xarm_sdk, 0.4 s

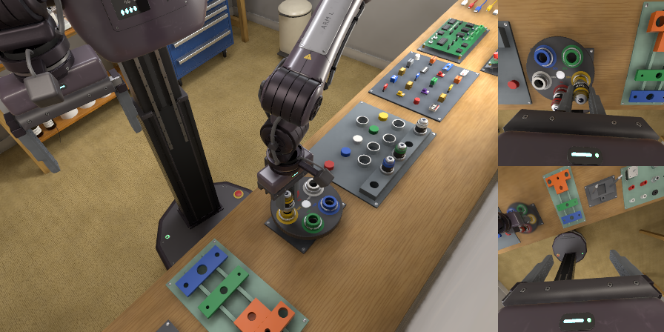R 394 -206 1258, 0 0 -100, 0 -100 0, 110. L 469 67 961, 0 0 -100, 14 -99 0, 27. Base. Camera 813 -184 1581, -58 29 -76, 55 83 -10
right.set_servo_cartesian([394.1, -206.3, 1257.8, -179.9, 0.1, 0.0])
right.set_gripper_position(850)
left.set_servo_cartesian([468.9, 66.9, 960.7, -179.9, 0.2, 7.8])
left.set_gripper_position(206)
base.move(0.0, 0.0, 0.0)

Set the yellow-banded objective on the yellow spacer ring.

right.set_servo_cartesian([393.9, -206.2, 1257.9, -180.0, 0.1, 0.0])
left.set_servo_cartesian([468.3, 67.9, 957.2, -180.0, 0.2, 7.8])
left.set_gripper_position(0)
